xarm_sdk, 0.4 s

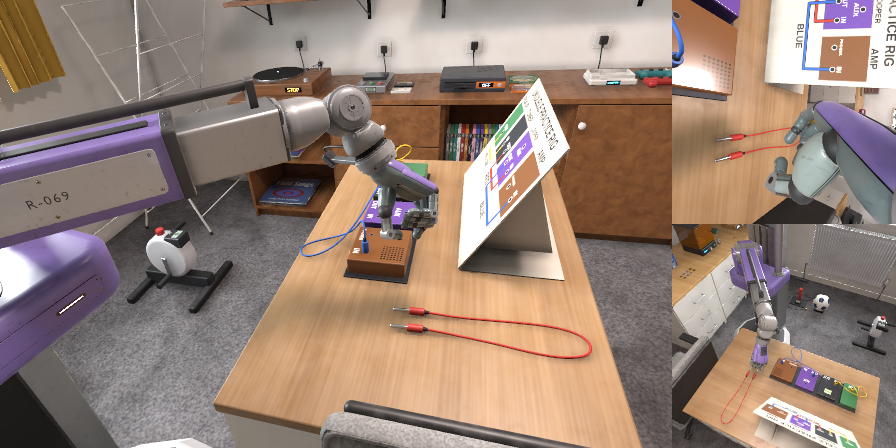R 558 422 151, 24 -51 -82, 61 74 -28, 7, tips 18 29 104, 18 67 105, 6 36 87, -9 31 78, -19 32 71. Base. Camera 720 -112 550, -40 74 -54, 90 43 -9
arm.set_servo_cartesian([558.2, 422.5, 151.3, -160.9, 29.3, 150.0])
arm.set_gripper_position(65)
arm.move_thumb(17.7, 29.3, 103.7)
arm.move_index(17.9, 66.8, 105.3)
arm.move_middle(6.2, 36.2, 86.9)
arm.move_ring(-8.7, 31.1, 78.1)
arm.move_little(-18.7, 31.9, 70.6)
base.move(0.0, 0.0, 0.0)

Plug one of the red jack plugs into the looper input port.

arm.set_servo_cartesian([557.7, 424.9, 150.5, -160.8, 29.4, 150.1])
arm.set_gripper_position(70)
arm.move_index(18.0, 66.6, 105.4)
arm.move_middle(6.4, 36.2, 86.5)
arm.move_ring(-8.7, 31.0, 77.6)
arm.move_little(-18.4, 32.0, 71.1)
base.move(2.8, -16.5, 0.0)
